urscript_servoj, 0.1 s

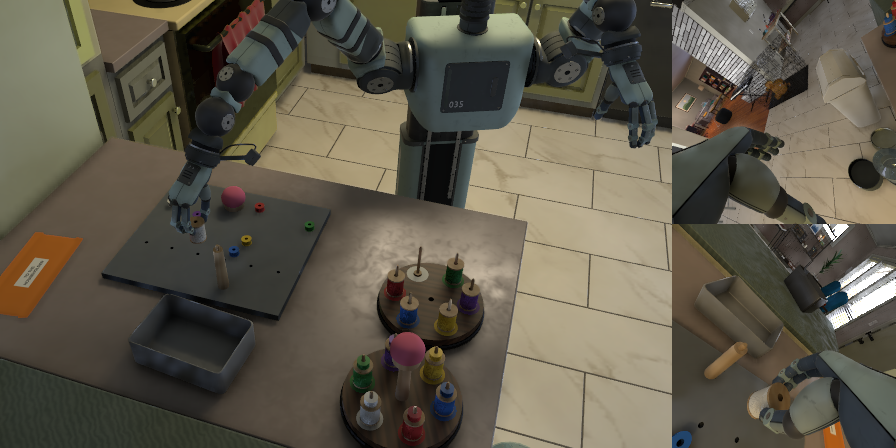R joints 154 27 -43 88 -7 -17 -6, 462 -608 126, 1 -1 -100, 78 -63 1, 25, tips 13 20 104, 20 57 105, 5 59 105, -8 35 48. L joints 169 22 49 111 67 -28 2, 446 167 280, 0 0 -100, -96 -29 0, 81, tips 13 10 103, 18 -89 104, 3 -89 105, -11 -90 102. Torso joints 717. Base. Camera 1383 -436 910, -75 7 -66, 9 100 0
servoj([2.6854, 0.4734, -0.7494, 1.5380, -0.1157, -0.3053, -0.1089]) # right
rq_move(176) # right
set_thumb([0.013, 0.020, 0.104]) # right
set_index([0.020, 0.057, 0.105]) # right
set_middle([0.005, 0.059, 0.105]) # right
set_ring([-0.008, 0.035, 0.048]) # right
servoj([2.9551, 0.3919, 0.8505, 1.9418, 1.1656, -0.4830, 0.0276]) # left
rq_move(0) # left
set_thumb([0.013, 0.010, 0.103]) # left
set_index([0.018, -0.089, 0.104]) # left
set_middle([0.003, -0.089, 0.105]) # left
set_ring([-0.011, -0.090, 0.102]) # left
set_torso([0.717])
set_base([0.000, 0.000, 0.0000])

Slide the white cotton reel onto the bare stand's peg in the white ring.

servoj([2.7353, 0.3784, -0.7115, 1.6618, -0.1383, -0.2900, -0.1320]) # right
rq_move(222) # right
set_thumb([0.013, 0.032, 0.102]) # right
set_index([0.019, 0.052, 0.104]) # right
set_middle([0.005, 0.054, 0.103]) # right
set_ring([-0.008, 0.034, 0.048]) # right
servoj([2.9553, 0.3931, 0.8503, 1.9422, 1.1654, -0.4825, 0.0274]) # left
set_base([0.000, 0.000, -0.0001])
